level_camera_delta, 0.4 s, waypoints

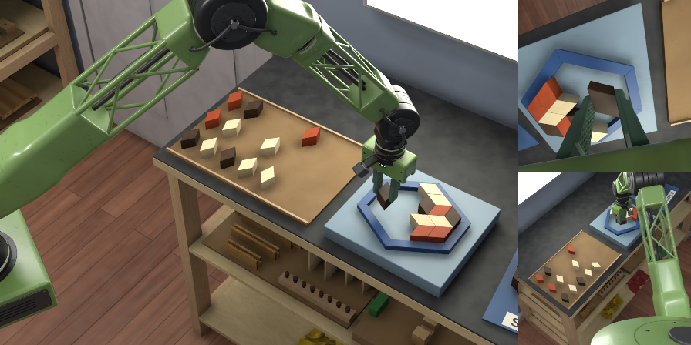R 228 1380 1306, 0 100 0, -76 0 65, 31. Base. Camera 1485, -3 70 71, 100 4 0

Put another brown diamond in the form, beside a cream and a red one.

R534505451500495499490 B500500500
